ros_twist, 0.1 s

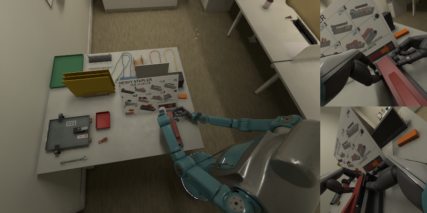R 567 -17 904, 47 88 0, 85 -45 -26, 10, tips 15 29 125, 17 62 125, 6 45 69. L 606 54 911, -8 -14 -99, -88 47 0, 8, tips 17 -30 124, 17 -63 125, 7 -45 63. Base. Camera 362 402 1966, 27 -32 -91, -69 -72 5

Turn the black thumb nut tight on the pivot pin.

right_twist: {linear: {x: 0.000, y: 0.000, z: 0.000}, angular: {x: 0.00, y: 0.00, z: 0.00}}
right_gripper: {position: 0.000}
right_thumb: {thumb_x: -0.014, thumb_y: -0.070, thumb_z: 0.015}
right_index: {index_x: -0.019, index_y: 0.076, index_z: 0.021}
right_middle: {middle_x: 0.000, middle_y: 0.000, middle_z: 0.000}
left_twist: {linear: {x: 0.000, y: 0.000, z: 0.000}, angular: {x: 0.00, y: 0.00, z: 0.00}}
left_gripper: {position: 0.000}
left_thumb: {thumb_x: 0.000, thumb_y: 0.000, thumb_z: 0.000}
left_index: {index_x: 0.000, index_y: 0.000, index_z: 0.000}
left_middle: {middle_x: 0.000, middle_y: 0.000, middle_z: 0.000}
cmd_vel: {linear: {x: 0.000, y: 0.000}, angular: {z: 0.00}}
